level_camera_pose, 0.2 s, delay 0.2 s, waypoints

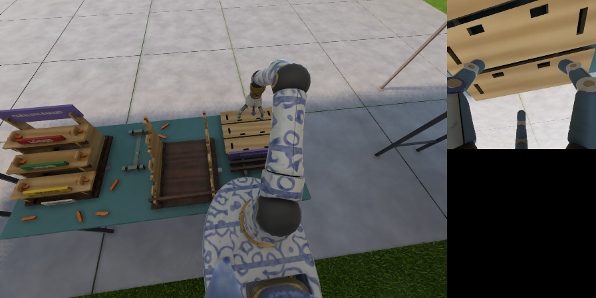R 158 741 668, -1 99 12, -80 -8 59, 130, tips 0 -73 147, 63 36 146, -63 36 146. Base. Head -7 60. Camera 850, 0 87 50, 100 0 0
R540685417499599512420492559130t500500500i500500500m500500500 B500500500 E500500

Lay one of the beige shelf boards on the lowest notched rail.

R540685417499599512420492559131
